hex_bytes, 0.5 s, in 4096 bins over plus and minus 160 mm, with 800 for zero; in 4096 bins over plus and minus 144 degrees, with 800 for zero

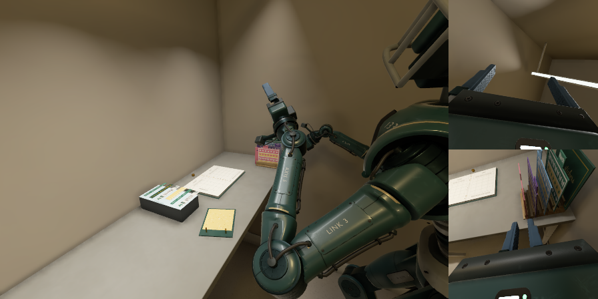R 364 388 1096, -70 61 36, 46 -1 89, 19. L 155 68 701, -11 -47 87, -38 -79 -48, 110. Base. Camera 510, -2 31 95, 100 5 0

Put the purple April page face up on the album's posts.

76E7F2AE57F57E0807D2B9E93576E98C88DB9795D1800800800
